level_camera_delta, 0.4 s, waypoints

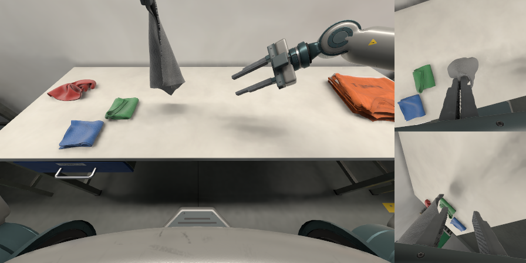R 150 280 437, -77 61 21, 21 54 -81, 52. L -135 57 490, 0 98 21, 99 3 -14, 4. Base. Head 0 52. Camera 1288, 0 79 61, 100 0 0

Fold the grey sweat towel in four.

R481492509485518511503 L501499514500464493496 B500500500
